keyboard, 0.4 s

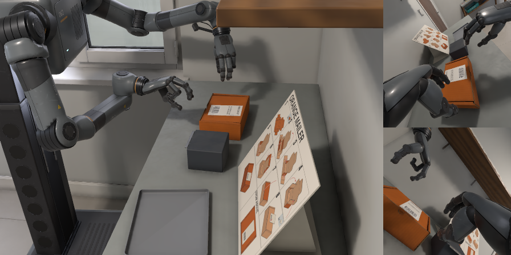R -59 646 1290, 68 66 -31, 66 -74 -12, 40, tips 17 18 124, 26 75 124, 6 75 125, -13 40 67. L 81 623 1458, 0 100 0, -23 0 97, 55, tips 17 -11 124, 27 -83 125, 6 -83 124, -13 -40 66. Base. Camera 778, -3 50 86, 100 5 0

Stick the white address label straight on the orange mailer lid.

esc
